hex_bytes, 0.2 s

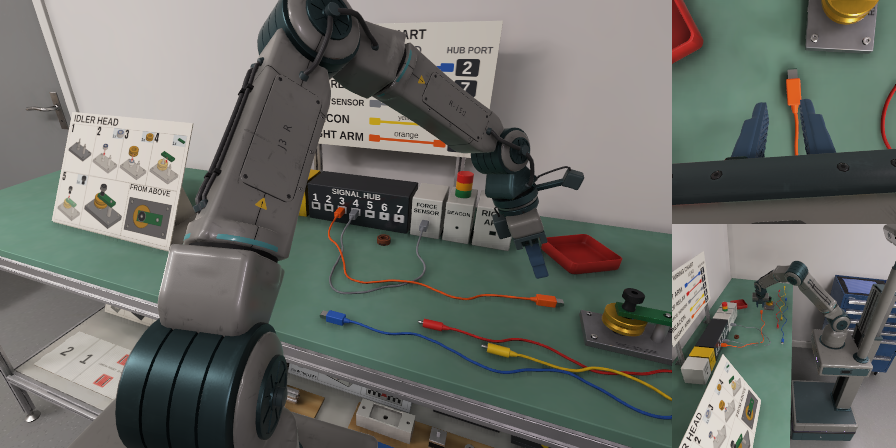R 350 393 585, 42 90 -10, -25 1 -97, 29. Base. Camera 468, -1 46 89, 100 2 0

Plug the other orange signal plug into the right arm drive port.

86682D8397D57FD861BCB800800800
